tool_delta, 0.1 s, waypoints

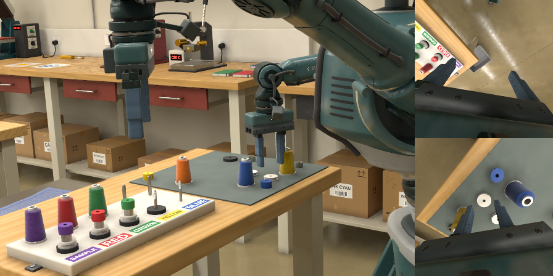R 133 429 1619, 0 100 0, -93 0 -38, 42. L -111 199 1013, 0 100 0, 0 0 -100, 110. Base. Camera 479, -1 22 98, 100 5 0

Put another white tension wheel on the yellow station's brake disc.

R500501509499500500500 L500500500 B500500500
